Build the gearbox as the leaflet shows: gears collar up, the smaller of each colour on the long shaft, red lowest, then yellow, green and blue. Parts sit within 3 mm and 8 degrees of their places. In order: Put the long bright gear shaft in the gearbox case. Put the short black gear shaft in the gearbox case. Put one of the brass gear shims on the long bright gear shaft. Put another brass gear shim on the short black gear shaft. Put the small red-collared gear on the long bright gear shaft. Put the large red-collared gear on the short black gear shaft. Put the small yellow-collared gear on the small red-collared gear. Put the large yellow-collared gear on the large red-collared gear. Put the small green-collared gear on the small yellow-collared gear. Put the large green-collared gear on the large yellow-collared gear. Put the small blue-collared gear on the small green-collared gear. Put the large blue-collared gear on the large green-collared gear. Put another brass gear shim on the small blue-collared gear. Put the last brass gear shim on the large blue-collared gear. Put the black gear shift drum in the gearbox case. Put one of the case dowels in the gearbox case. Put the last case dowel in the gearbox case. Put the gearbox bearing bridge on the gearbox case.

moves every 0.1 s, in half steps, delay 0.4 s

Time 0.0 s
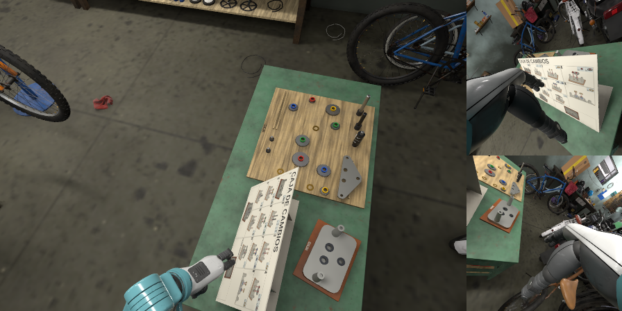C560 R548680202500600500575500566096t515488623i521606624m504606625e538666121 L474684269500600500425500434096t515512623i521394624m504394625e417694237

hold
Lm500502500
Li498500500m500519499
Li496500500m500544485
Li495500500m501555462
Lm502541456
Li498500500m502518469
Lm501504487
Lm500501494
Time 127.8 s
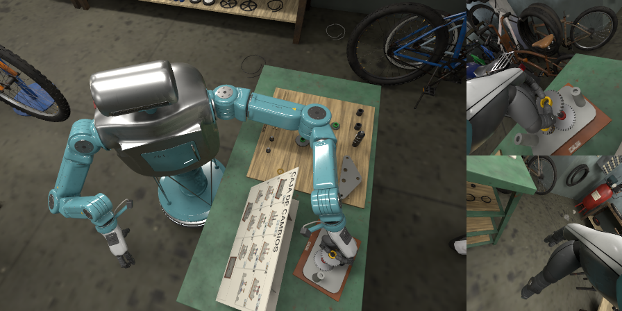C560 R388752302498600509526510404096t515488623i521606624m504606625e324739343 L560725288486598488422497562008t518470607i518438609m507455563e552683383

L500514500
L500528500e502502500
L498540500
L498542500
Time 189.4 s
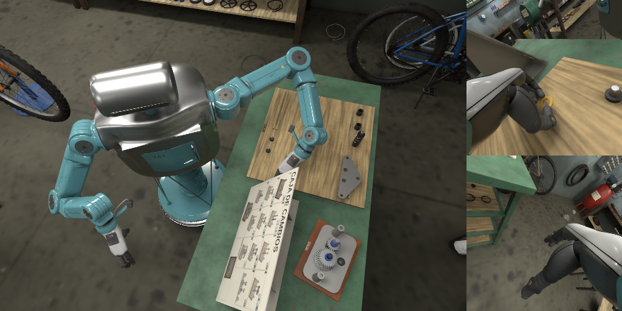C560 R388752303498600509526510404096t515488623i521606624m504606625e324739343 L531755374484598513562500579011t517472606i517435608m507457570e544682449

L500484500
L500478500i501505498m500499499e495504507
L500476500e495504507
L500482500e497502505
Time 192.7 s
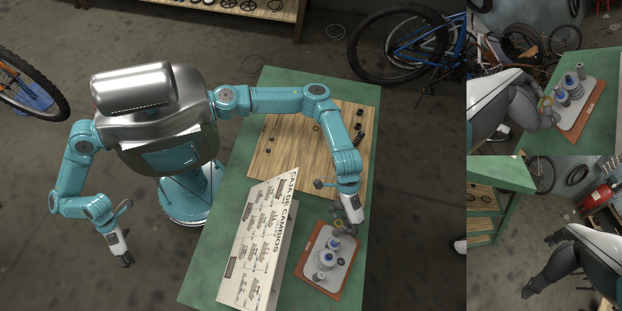C560 R388752302498600509526510404096t515488623i521606624m504606625e324739343 L568719309482598489443499582011t517472607i518435608m507456565e556686406

hold
hold
L500500500
L498502500
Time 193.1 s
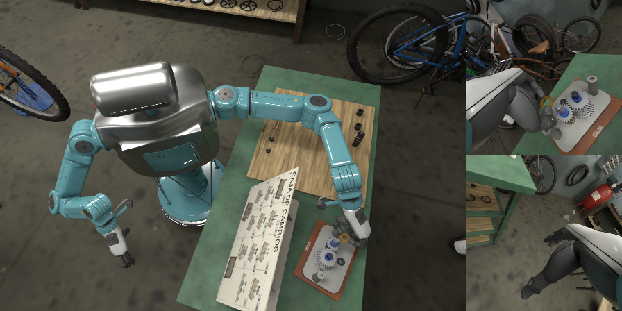C560 R388752302498600509526510404096t515488623i521606624m504606625e324739343 L570718299484598487431499573011t517472607i518435608m507456565e555686395

L488512500
L476524500
L480528499
L492524499
L500516500
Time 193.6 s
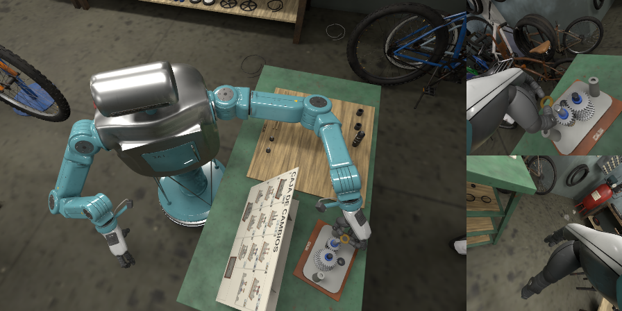C560 R388752302498600509526510404096t515488623i521606624m504606625e324739343 L570719299485598486431499572011t517472607i518435608m507456565e555686395

hold
hold
hold
L500512500
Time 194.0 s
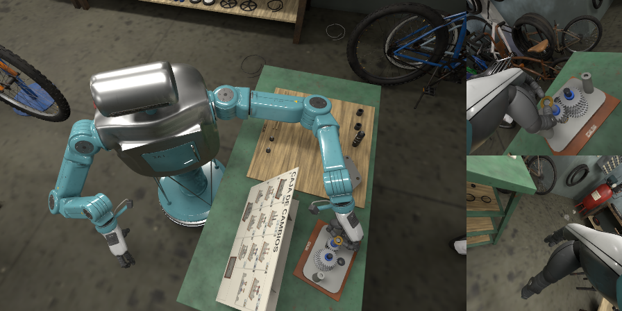C560 R388752302498600509526510404096t515488623i521606624m504606625e324739343 L566724299485598486431499572011t517472607i518435608m507456565e555687396

L498524500500500502500
L498532500
L500532500
L500526500
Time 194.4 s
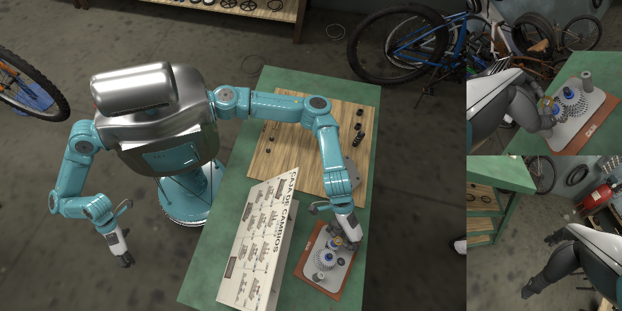C560 R388752302498600509526510404096t515488623i521606624m504606625e324739343 L567725299485598486431499572011t517472607i518435608m507456565e555688396

L500520500
L500510500
hold
hold
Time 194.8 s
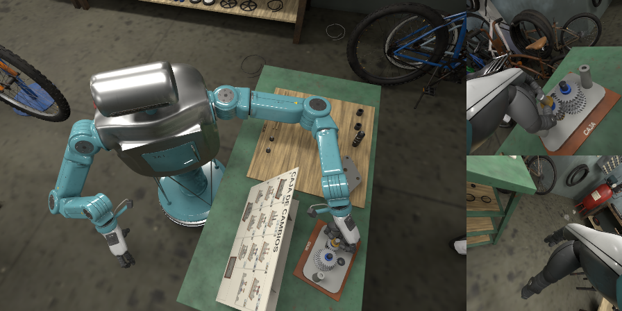C560 R388752302498600509526510404096t515488623i521606624m504606625e324739343 L566731299484598487431499572011t517472607i518435608m507456565e555689396

Lt500498499i500503499
Lt500499500i500501500
Lt500501500i500499500
Lt500502500i500498500
Lt500503500i500497500
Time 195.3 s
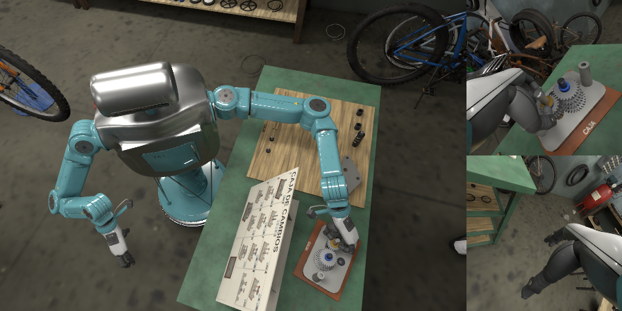C560 R388752302498600509526510404096t515488623i521606624m504606625e324739343 L566733299484598487431499572011t517472607i518435608m507456565e555690396

Lt499504500i499495500m500501504
Lt500503500m500500506
Lm500500506
Lm500500505
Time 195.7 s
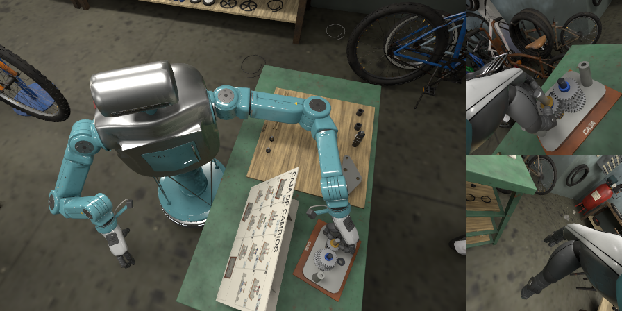C560 R388752302498600509526510404096t515488623i521606624m504606625e324739343 L566733299484598487431499572013t517473607i517434608m507456565e555690396

hold
L500498500m500500502
L500482500
L500460500m500500501
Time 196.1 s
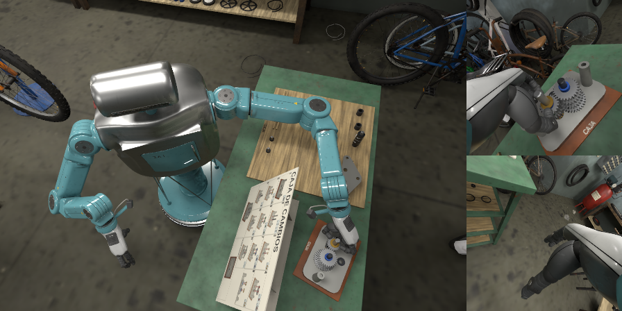C560 R388752302498600509526510404096t515488623i521606624m504606625e324739343 L566733299484598487431499572018t517476607i517430608m507456571e555690396

L500432502500502500500
L501410506500504500500t500502500i500498500e501472494
L501400518500510500500e501468506
L504400534500516500500t499502500
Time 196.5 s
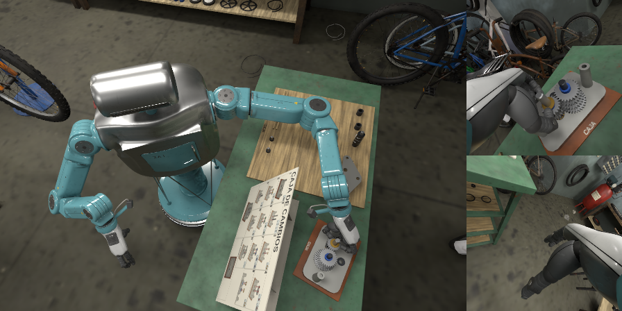C560 R388752302498600509526510404096t515488623i521606624m504606625e324739343 L566730299484598487431499572019t517477607i517430608m506456574e555690396

L507418562500520500500
L507446586500522500500
L507478602500520500500
L509504610500520500500
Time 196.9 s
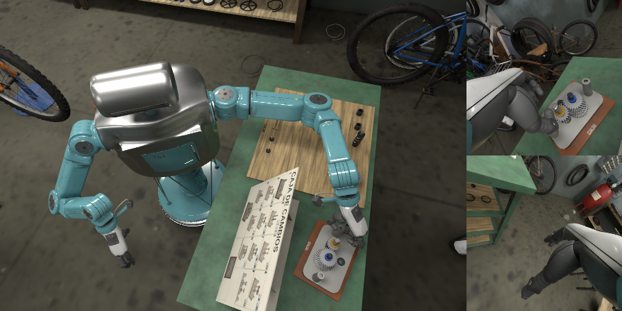C560 R388752302498600509526510404096t515488623i521606624m504606625e324739342 L566711301484598487435499576021t517478607i517428608m506456574e555685396

L509526610500520502500
L509536608500522502500
L508540606502522500500e471504602
L508540604502520500500
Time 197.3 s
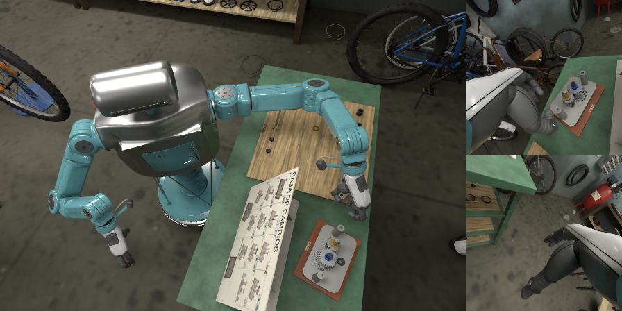C560 R388752302498600509526510404096t515488623i521606624m504606625e324739343 L568702320482598489447500585022t516479607i517428608m506456574e556682410

L508542604500520502500
L508542606500520502500
L508540606500520502500
L508540604500520502500e458516560
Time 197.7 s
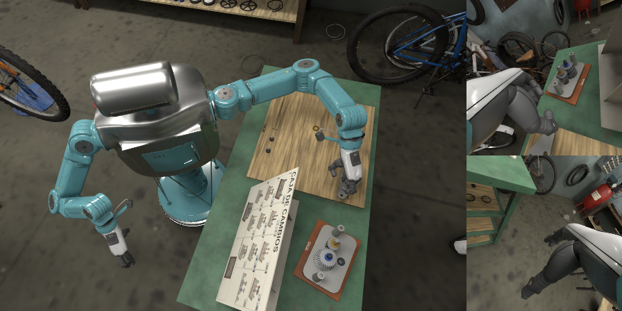C560 R388752303498600509526510404096t515488623i521606624m504606625e324739343 L570709343482598492461500592022t516479607i517428608m506456574e552682434

L508540604500520500500e460522552
L508540606502522500500e461522545
L508540606502522500500
L508542604502520500500
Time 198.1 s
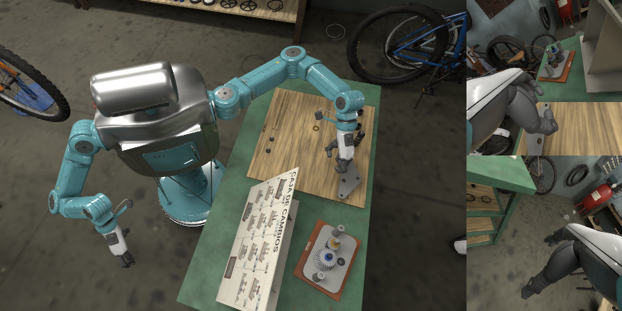C560 R388752302498600509526510404096t515488623i521606624m504606625e324739343 L571718366480598495474500597022t516479607i517428608m506456574e543683451

L508542604500520500500
L508542606500520502500
L509540602502520500500
L508540596502520500500
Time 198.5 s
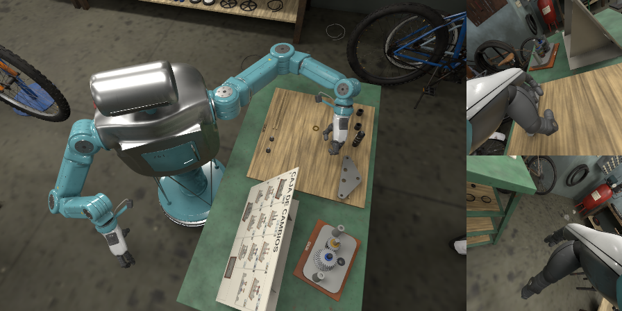C560 R388752303498600509526510404096t515488623i521606624m504606625e324739343 L573727389479598498489500599022t516479607i517428608m506456574e534688462

L506538584502518500500
L506536570502514500500
L505530550502510500500
L503524530500508500500
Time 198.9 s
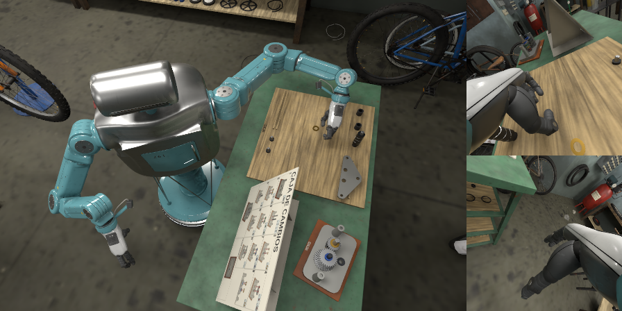C560 R388752302498600509526510404096t515488623i521606624m504606625e324739343 L575736411479598501504500600022t516479607i517428608m506456574e528691467

L500512514
L501504504
L500500500502500500500
hold
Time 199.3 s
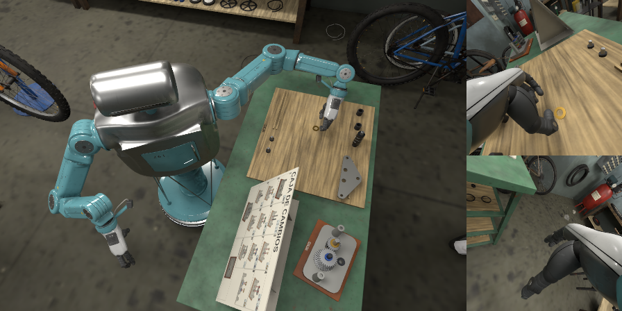C560 R388752303498600509526510404096t515488623i521606624m504606625e324739343 L576743424479598502513500599022t516479607i517428608m506456574e526693468

L500502500
L496516501
L490532500
L490540500
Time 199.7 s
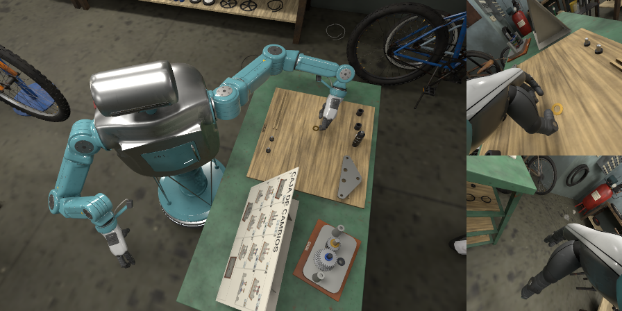C560 R388752302498600509526510404096t515488623i521606624m504606625e324739343 L576744426479598503515500599022t516479607i517428608m506456574e526693468

L494542501
L498534502
L500524500
L500512500
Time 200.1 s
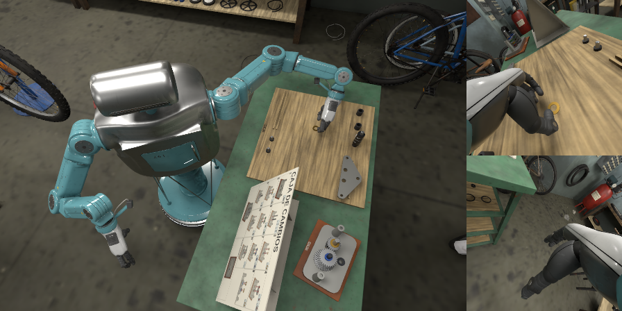C560 R388752302498600509526510404096t515488623i521606624m504606625e324739343 L575749426479598503515500599022t516479607i517428608m506456574e526695468

L500504500
hold
Lt500497500i500503500
Lt501495500i501505500
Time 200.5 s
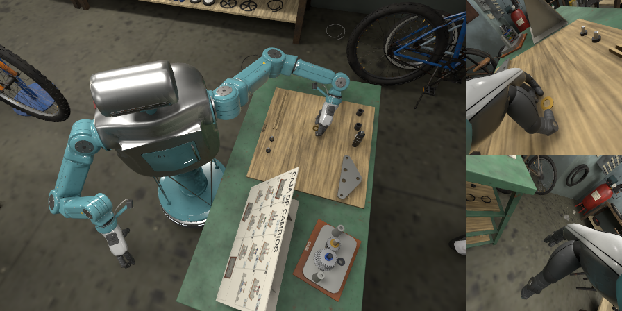C560 R388752302498600509526510404096t515488623i521606624m504606625e324739343 L574755426479598503515500599022t516479607i517428608m506456574e525697468

Li501505500
Li501505500
Lt500498500i500505500
Lt500498500i500505500
Lt500497500i500505500
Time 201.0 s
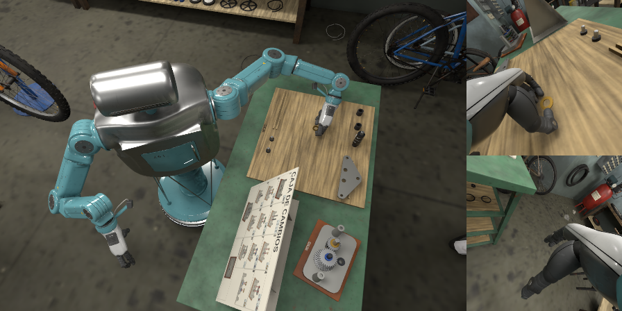C560 R388752302498600509526510404096t515488623i521606624m504606625e324739343 L574755426480598503515500599017t517476607i517431608m506456574e525698468

Lt500500499i500502499
Lt500498498i501503497m500500498
Lt500497498m500500497
Lt500499499i500502499m500500497
Lm500500497
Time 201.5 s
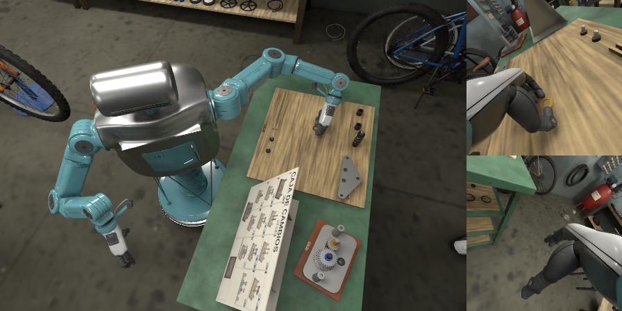C560 R388752302498600509526510404096t515488623i521606624m504606625e324739343 L574755426480598503515500599012t517474607i517436609m507456574e525698468

Lm500500497
Lm500500497
hold
hold
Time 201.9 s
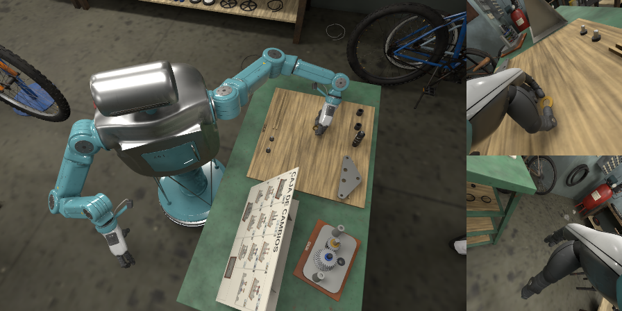C560 R388752302498600509526510404096t515488623i521606624m504606625e324739343 L574755426480598503515500599012t517473606i518435608m507456571e525698468

Li500501500m500500501
Lt500501500i500499500
Lt500502500i500498500
Lt500503500i500497500
Lt500501500i500496500m500500502
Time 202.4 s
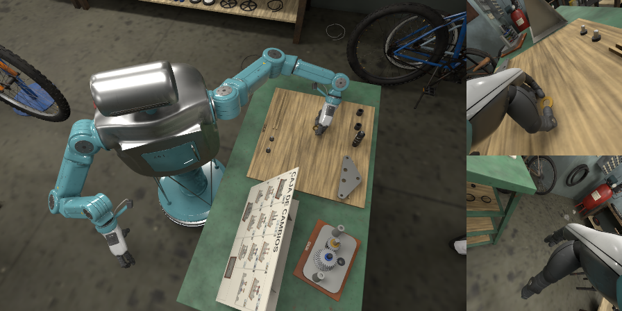C560 R388752302498600509526510404096t515488623i521606624m504606625e324739343 L574755426480598503515500599013t517474606i518436608m507456568e525698468

L500500500500502500500m500500504
L500498500500514500500m500500503
L500496500500526500500
L500496498500534500500m500500501
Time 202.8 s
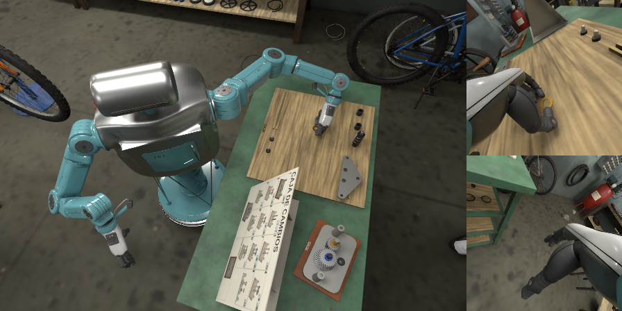C560 R388752302498600509526510404096t515488623i521606624m504606625e324739343 L574755426480598503515500599015t517476606i517434608m507456569e525698468

L500498498500536502500
L500502498500534500500m500500502
L500502500500530500500
L500502500502520500500
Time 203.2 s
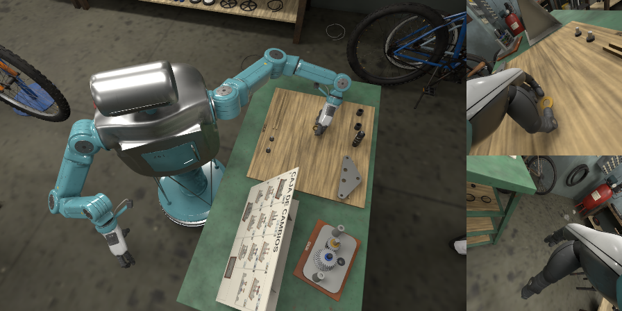C560 R388752302498600509526510404096t515488623i521606624m504606625e324739343 L574755426480598505524500597017t517476606i517431608m507456572e527697466

L500504500
hold
hold
L500500500t500497500i500503500
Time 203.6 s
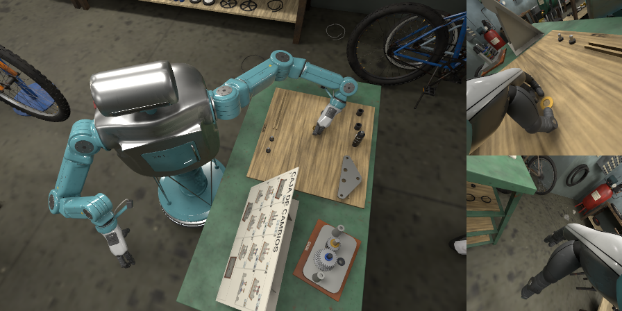C560 R388752302498600509526510404096t515488623i521606624m504606625e324739343 L574755426482598510547500588017t517476606i517431608m507457574e533696462

Lt500495500i500505500
Li500505500
Li500505500
Lt500502500i500501499
Lt500500499i500503498m500500499
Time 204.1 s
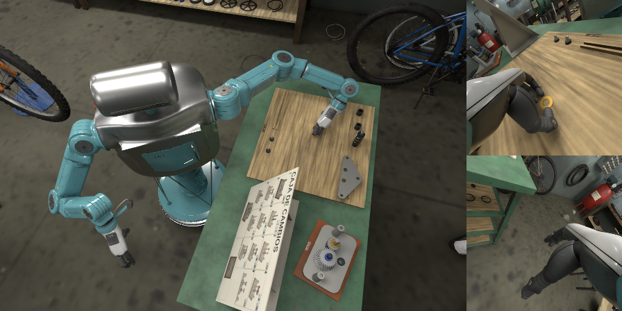C560 R388752302498600509526510404096t515488623i521606624m504606625e324739343 L574755426482598511550499586016t517475606i518432608m507456574e533696461

Lt500498499m500500497
Lt500497499i500504499
Lt500497499m500500497
Lm500500497
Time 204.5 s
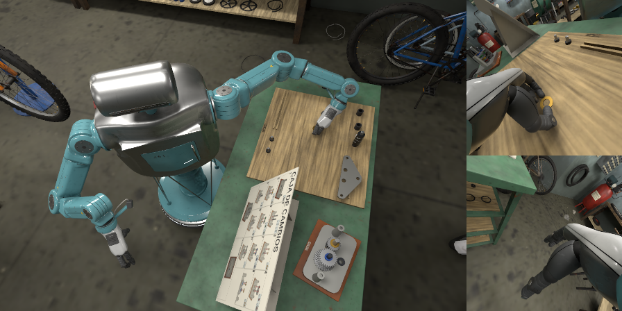C560 R388752302498600509526510404096t515488623i521606624m504606625e324739343 L574755426482598511550499586011t517473607i517436608m507457574e533696461

Li501505498m500500497
L500500500m500500497
L500496500
L500492500m500500497
